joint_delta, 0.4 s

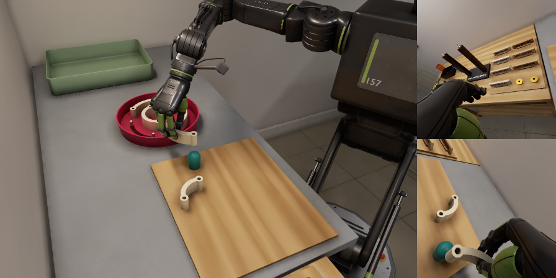R joints 70 95 -74 116 76 -51 24, 418 -432 101, 0 0 -100, 100 4 0, 6, tips 15 36 124, 24 57 126, 6 57 125, -10 43 56, -22 42 51. L joints 117 49 -83 127 84 -93 78, 401 148 280, 0 1 -100, -100 0 0, 96, tips 15 12 123, 21 -106 124, 4 -106 125, -13 -107 122, -28 -104 102. Torso joints 354. Base. Camera 935 17 610, -66 -44 -62, -57 82 2

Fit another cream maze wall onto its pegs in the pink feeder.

R533550452363633539305494t503520493i497489496m500491496r500500500l500500500 L501500500499501499500500 B500500500
